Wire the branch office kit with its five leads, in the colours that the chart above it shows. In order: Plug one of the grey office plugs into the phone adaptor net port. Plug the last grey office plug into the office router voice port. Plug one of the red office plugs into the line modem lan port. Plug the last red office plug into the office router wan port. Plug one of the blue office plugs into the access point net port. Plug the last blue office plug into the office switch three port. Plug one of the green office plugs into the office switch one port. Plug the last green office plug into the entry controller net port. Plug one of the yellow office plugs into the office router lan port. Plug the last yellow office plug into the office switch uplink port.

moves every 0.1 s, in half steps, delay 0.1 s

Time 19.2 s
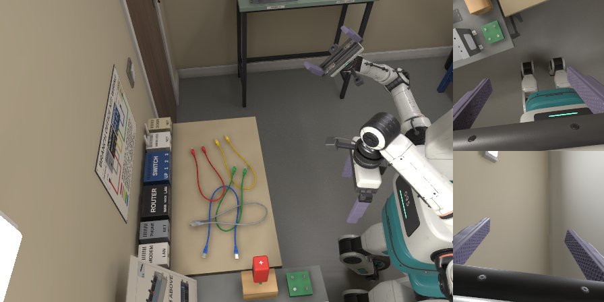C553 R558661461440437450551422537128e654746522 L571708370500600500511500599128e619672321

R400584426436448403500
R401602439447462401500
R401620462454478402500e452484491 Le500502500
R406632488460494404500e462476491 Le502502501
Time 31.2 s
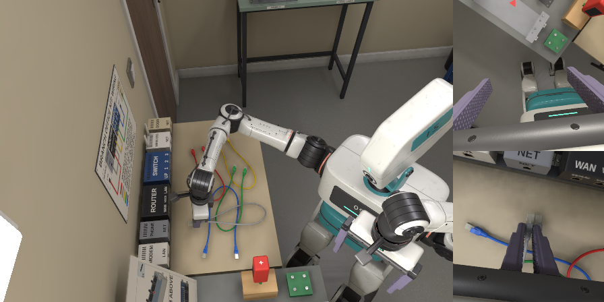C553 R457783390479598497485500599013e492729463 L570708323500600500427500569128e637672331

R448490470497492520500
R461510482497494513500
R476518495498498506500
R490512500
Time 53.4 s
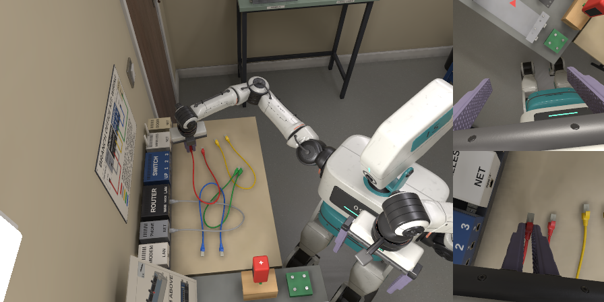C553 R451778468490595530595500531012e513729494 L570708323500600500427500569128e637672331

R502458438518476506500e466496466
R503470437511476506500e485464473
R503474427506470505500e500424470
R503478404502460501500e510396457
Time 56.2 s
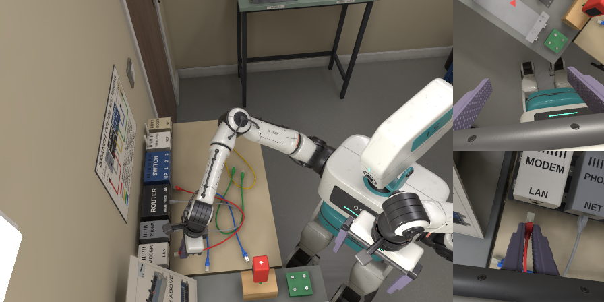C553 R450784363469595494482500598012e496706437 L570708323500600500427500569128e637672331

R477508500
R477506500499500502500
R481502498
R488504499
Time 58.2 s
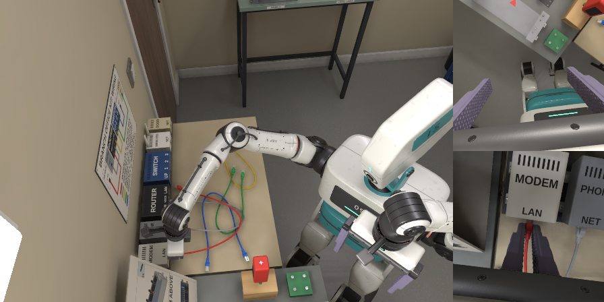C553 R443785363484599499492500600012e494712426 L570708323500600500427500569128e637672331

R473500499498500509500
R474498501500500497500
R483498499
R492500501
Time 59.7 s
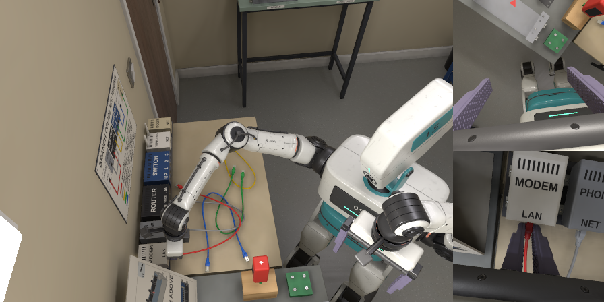C553 R443786363483598499492500600016e494711427 L570708323500600500427500569128e637672331

R500498500
R502488501
R502474507500502500522
R504466528500508500500
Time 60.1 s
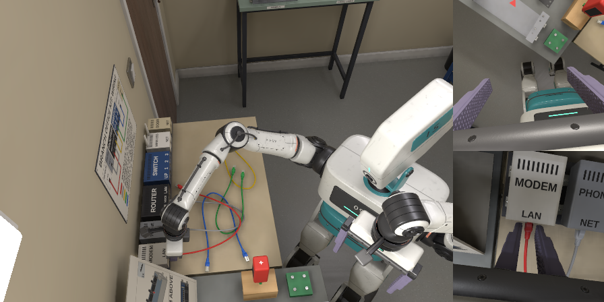C553 R443783363483598499492500600032e494710428 L570708323500600500427500569128e637672331

R504468554500514500500
R502478582500522497500
R498490602500526497500
R496498610501528498500
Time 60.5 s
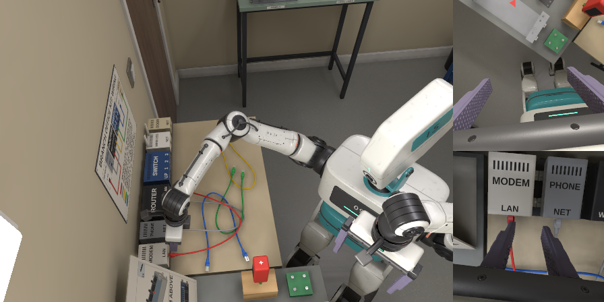C553 R443777377483599500505501600044e495707442 L570708323500600500427500569128e637672331

R498498612501530498500
R499496610500530497500
R499496610500530497500
R496496610501530498500
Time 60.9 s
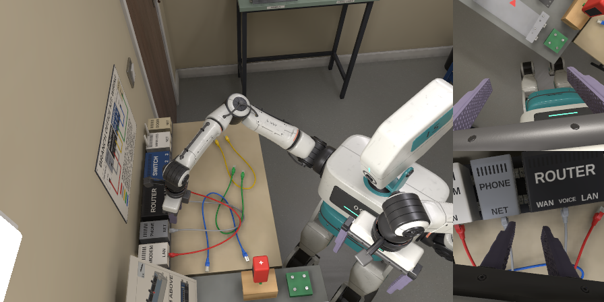C553 R443777401485599503527501596044e498711462 L570708323500600500427500569128e637672331

R496496610502530497500
R497500606502528497500
R497504596501526498500e512554560
R498510572501520498500e508546542
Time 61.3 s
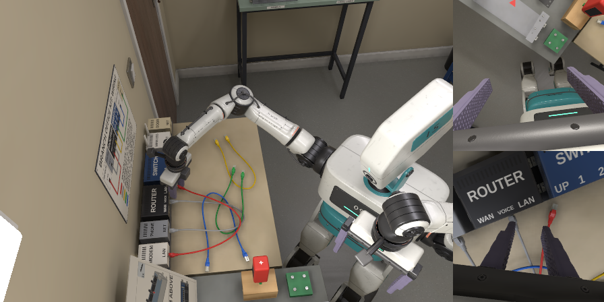C553 R442777425487599506547501588044e502721477 L570708323500600500427500569128e637672331

R499512544503512500500e504526521
R500506520e501512508
hold
hold
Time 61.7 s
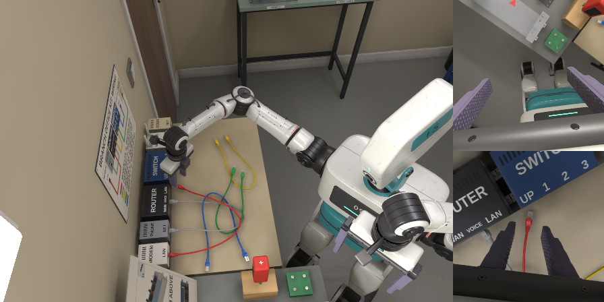C553 R442778433488599507554500584044e502725481 L570708323500600500427500569128e637672331

hold
hold
R500510500500502500486
R500526500
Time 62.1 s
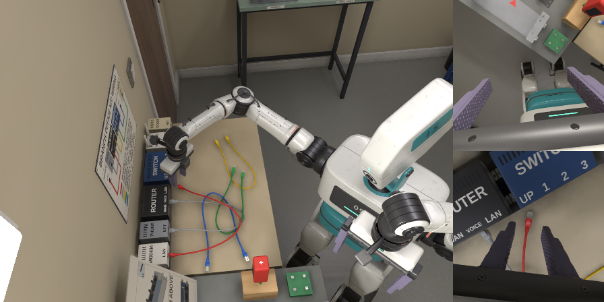C553 R442778433488599508554500584044e502725481 L570708323500600500427500569128e637672331

R500544500498504499500
R500554500
R500552500500504500500
R500542500
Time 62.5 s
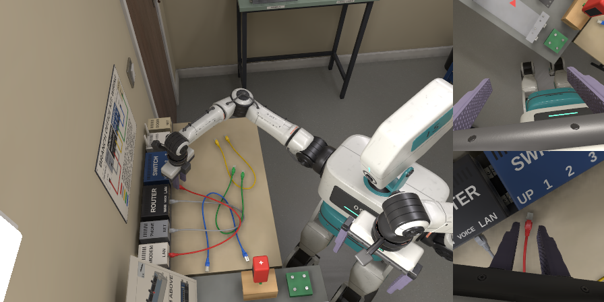C553 R442788433489599508556500583030e502730482 L570708323500600500427500569128e637672331

R500528497
R500516500500500500470
R500506500
hold
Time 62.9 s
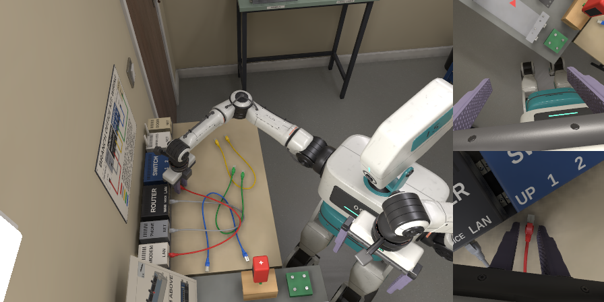C553 R442794433489599508557500582030e501731482 L570708323500600500427500569128e637672331

hold
hold
hold
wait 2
R500488500
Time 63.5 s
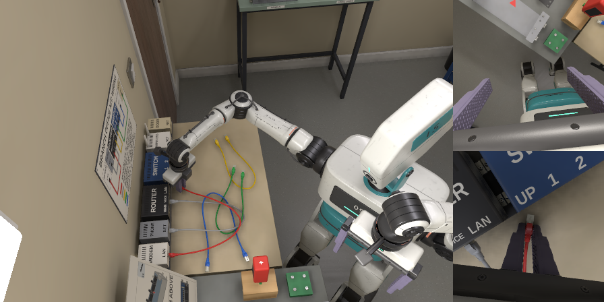C553 R442794433489599508557500582012e501731482 L570708323500600500427500569128e637672331

R501474496502496501500
R506456479504484505500
R513446460506468509500
R521450440508450516500
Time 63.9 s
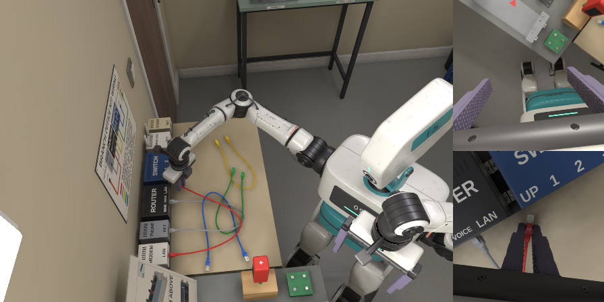C553 R443787430485599508550500587012e502726481 L570708323500600500427500569128e637672331

R526462424507438523500
R527476415503432525500
R526490417502432524500
R510508434499448522500
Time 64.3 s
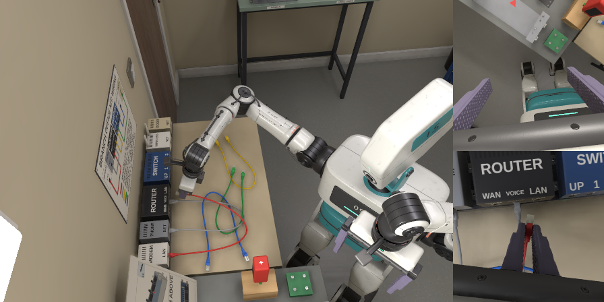C553 R448779413465594501504500600012e503723480 L570708323500600500427500569128e637672331

R494520458498466516500
R486524479498482509500
R485520493498494506500
R491512498
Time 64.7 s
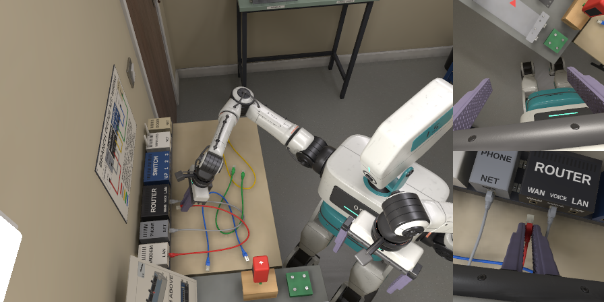C553 R447783405456589492481500598012e502727481 L570708323500600500427500569128e637672331

R497504500
hold
hold
R488506499500502500500
R477510497499502502500
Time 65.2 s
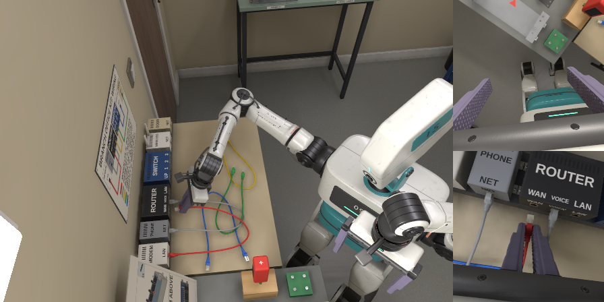C553 R446784405455589491482500598012e502726481 L570708323500600500427500569128e637672331

R476506499
R482504501
R488504499
R494508498
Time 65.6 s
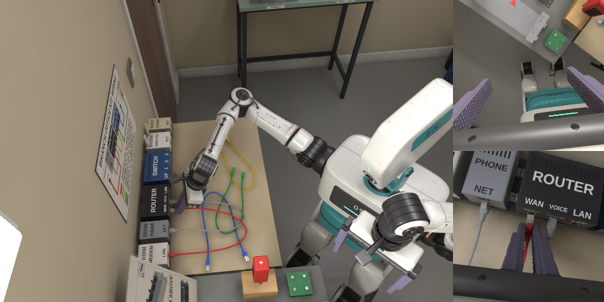C553 R442786405455589491482500598012e501725479 L570708323500600500427500569128e637672331

R497510500
R499510504
R498506509
R499502514501502496500
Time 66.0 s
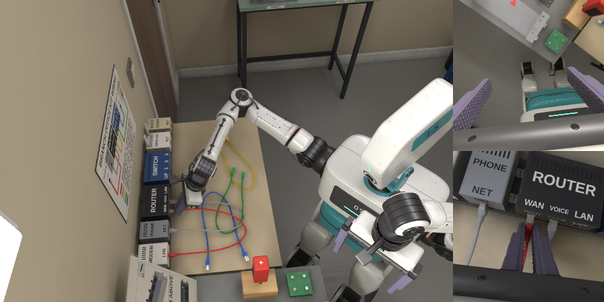C553 R441787405454588491482501598012e501727480 L570708323500600500427500569128e637672331

R499498512504508488500
R497494508506514482500
R490494503507518485500
R487494497506516489500
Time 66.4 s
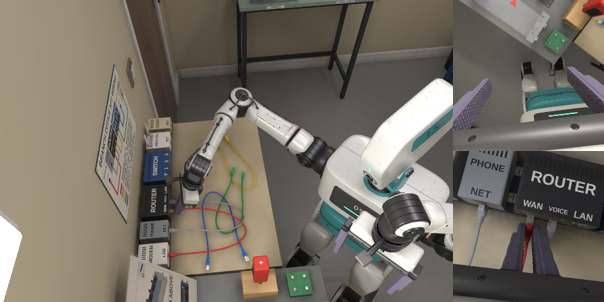C553 R441786404463593494487502599012e500720475 L570708323500600500427500569128e637672331

R490496497502510494500
hold
hold
hold
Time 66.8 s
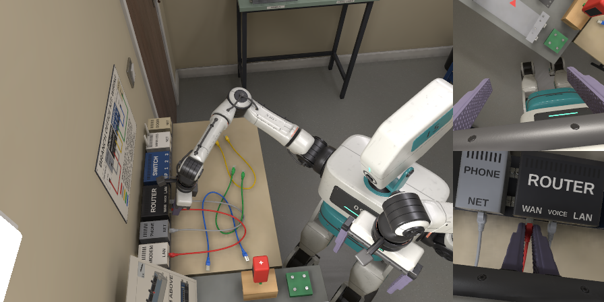C553 R440786404467594497492501600012e499717471 L570708323500600500427500569128e637672331

R484498501501500498500
R473498499
R468502498501502508500
R464504500499502517500
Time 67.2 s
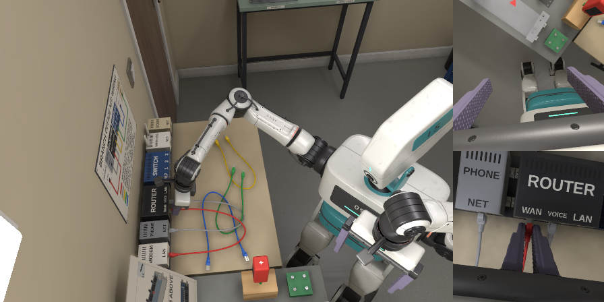C553 R440786404470595497492500600012e499716469 L571708323500600500427500569128e638672331

R467502500498500509500
R477498500499500494500
R487498500
R494498501
